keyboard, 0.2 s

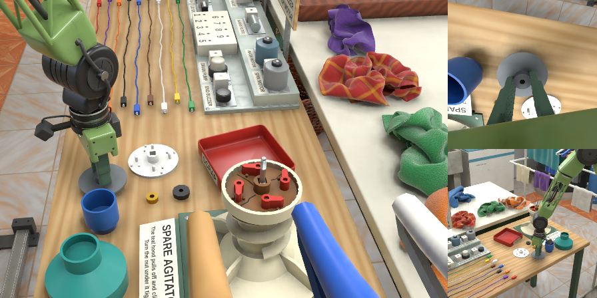R -222 643 694, 0 100 0, -50 0 87, 27. Camera 665, 1 64 77, 100 -1 0

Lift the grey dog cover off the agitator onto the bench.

> f11 x3
